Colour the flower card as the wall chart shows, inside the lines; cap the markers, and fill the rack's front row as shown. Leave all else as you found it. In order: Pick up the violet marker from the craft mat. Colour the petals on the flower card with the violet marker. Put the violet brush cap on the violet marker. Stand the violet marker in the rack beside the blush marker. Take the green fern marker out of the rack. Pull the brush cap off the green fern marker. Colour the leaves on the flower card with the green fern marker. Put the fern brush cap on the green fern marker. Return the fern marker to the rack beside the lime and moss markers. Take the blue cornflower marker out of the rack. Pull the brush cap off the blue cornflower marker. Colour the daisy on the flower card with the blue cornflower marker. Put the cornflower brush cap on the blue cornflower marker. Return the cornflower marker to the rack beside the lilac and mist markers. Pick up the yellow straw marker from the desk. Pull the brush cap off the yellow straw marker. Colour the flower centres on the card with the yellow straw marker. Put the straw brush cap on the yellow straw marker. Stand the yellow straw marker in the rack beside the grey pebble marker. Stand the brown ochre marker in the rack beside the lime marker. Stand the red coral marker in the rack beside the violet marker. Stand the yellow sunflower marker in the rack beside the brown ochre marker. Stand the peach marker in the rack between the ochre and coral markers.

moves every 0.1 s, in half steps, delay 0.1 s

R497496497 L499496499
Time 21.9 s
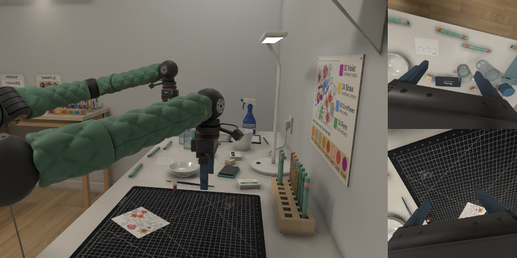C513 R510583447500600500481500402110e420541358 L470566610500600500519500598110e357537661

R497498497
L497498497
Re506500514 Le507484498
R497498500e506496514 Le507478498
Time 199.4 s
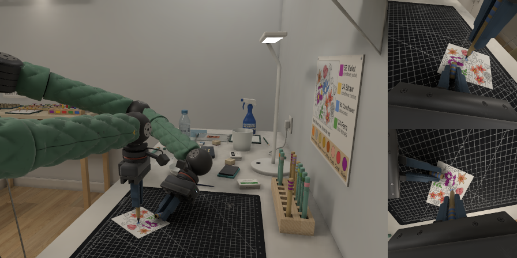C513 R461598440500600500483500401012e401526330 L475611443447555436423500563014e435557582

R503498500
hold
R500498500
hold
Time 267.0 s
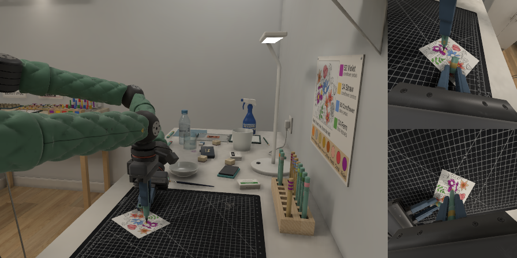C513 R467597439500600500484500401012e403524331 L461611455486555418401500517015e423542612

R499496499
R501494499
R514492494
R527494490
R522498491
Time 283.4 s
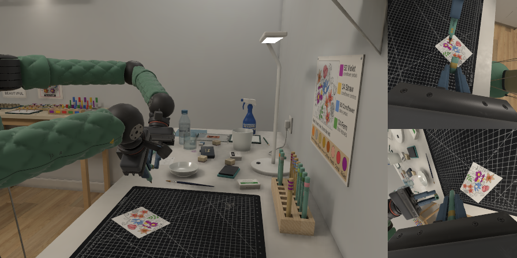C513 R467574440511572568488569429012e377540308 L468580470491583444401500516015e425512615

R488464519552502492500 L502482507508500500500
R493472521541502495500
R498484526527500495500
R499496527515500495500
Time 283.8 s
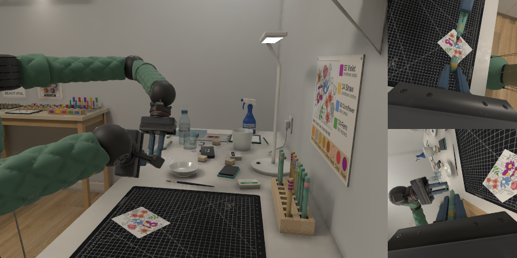C513 R465565445516539591493592462012e367557307 L469575472491587451401499516015e426508614

R499500521507500498500
R499502516
hold
L499496499
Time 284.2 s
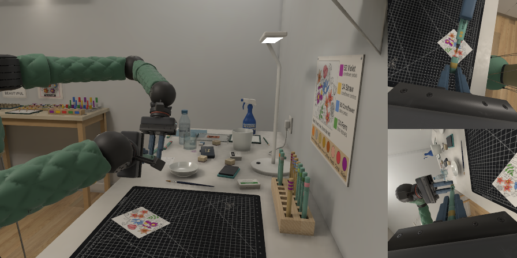C513 R465566449516534593494594466012e368560309 L469575471491587451401499516015e426508614

R497498500
hold
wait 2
R499498501
R499498504
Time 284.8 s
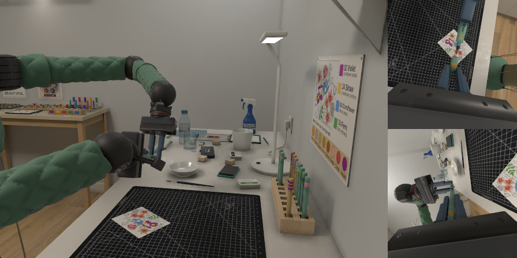C513 R465566449516534593494594466012e368560309 L469575471491587451401499516015e426508614

R499500510
R500502514
R500504520
R502506524
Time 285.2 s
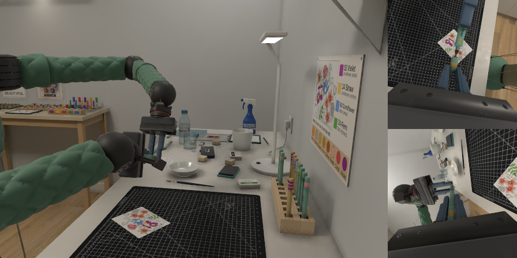C513 R466567452516534593494594466012e370561311 L469575471491587451401499516015e426508614

R502506524
R502504521e519506518 L497496497
R500502517e516506515 L496494493
R499502513e513508515 L496494490
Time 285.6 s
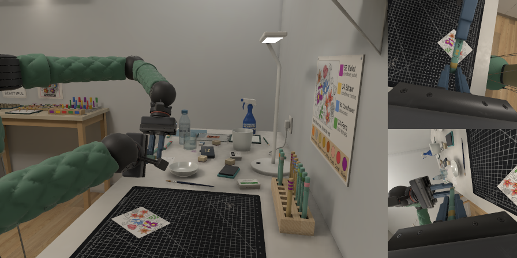C513 R467568456516535592494594466012e373561313 L469575471491587451401499516015e426507614

R499504516e513514518 L494492486
R499504521e516512518 L493490482
R500506523e517512520 L493490479496502499500
R499506524e517510520 L491490478
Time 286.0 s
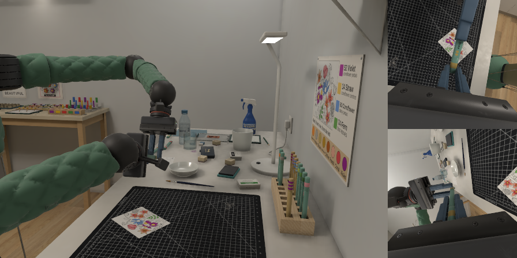C513 R467569456516535592494594466012e373562313 L469575471492588453401499516015e426507613

hold
hold
L491488480
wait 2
R498504520 L491490483
R497504517 L493492487
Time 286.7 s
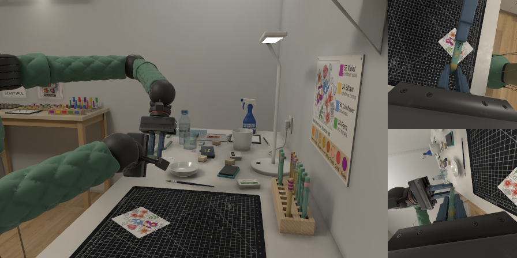C513 R467569456516535593494594466012e373561313 L469575471492588453401500516015e427506613

R497502511 L493494493
R497500506 L496496499
R496498501 L496496501
R497496497 L497498503
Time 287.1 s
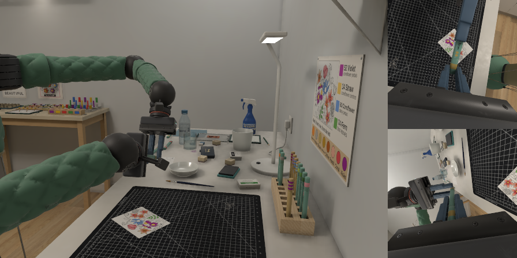C513 R467569457516535593494594466012e373561313 L469575471492587452401500517015e426507613

hold
hold
R497496494501500499516
hold
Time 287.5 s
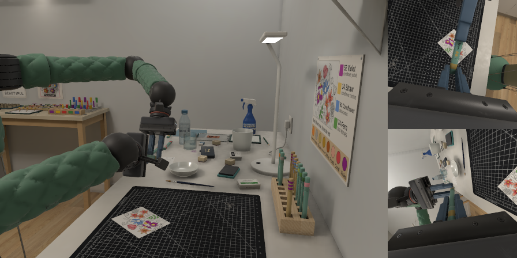C513 R467569457516535592494594466012e373561313 L469575471492587451401500517015e426508614

hold
L499496501
hold
hold
hold
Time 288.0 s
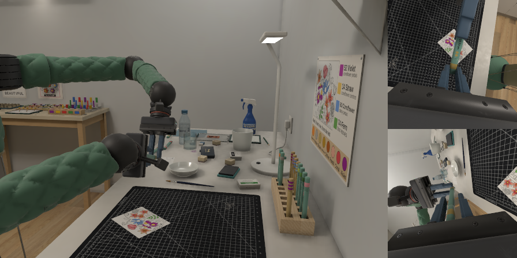C513 R467569456516534593494594466028e372562313 L469575472492587451401500517015e425508614

R496494493 L499500504
R494490483 L499502510
R494486469 L499504518
R491482458 L503506525
R491480455 L512506528500502494500
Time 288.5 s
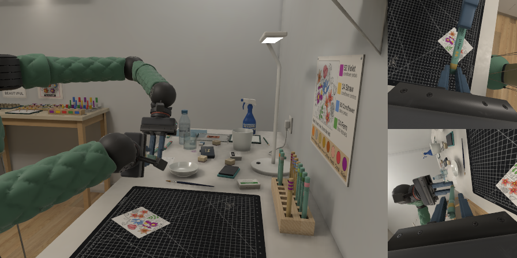C513 R466567453516534593495594466028e370561311 L469576474492587451401500517015e424508616

R491480455e480494483 L522506529500506486500e492504509
R494484463e487492487 L534502522501512476500e497500503
R495488476 L550496515499516466500e501502499
R497494489 L565492505501520456500e507502493
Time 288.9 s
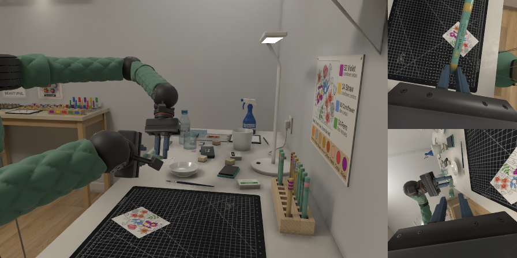C513 R464564443516534593495594466028e364558306 L476578480500587451404513523015e421509620

L575488500503524448500e510500490
R497498500 L575484497506524445500e514498483
L576482496507524443500e515498481
L576482496512524442500e517498480
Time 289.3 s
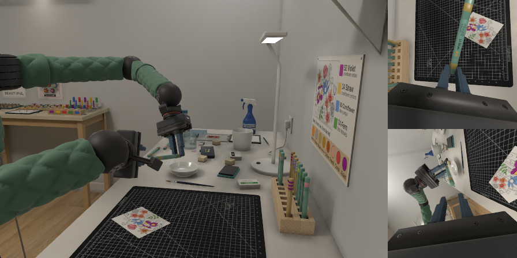C513 R464564442516534593494594466028e364559306 L490576481521585451417542538015e422508619

L575482497515522445500e518500478
L575486497519520446500e522504471
L576482499522518446500e524504470
L576482499525518446500e524506470
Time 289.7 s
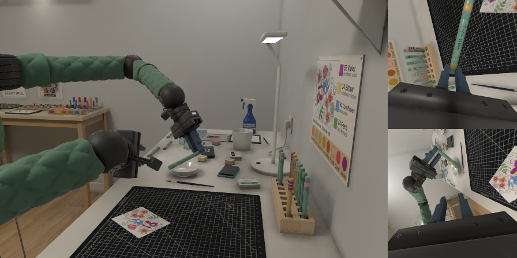C513 R464563442516534593495594466028e364559306 L507573480546576454448565556015e424507616

L575478500526518447500e524506470
L572484500529514447500e526512464
L575480500532512447500
L574482499534510450500
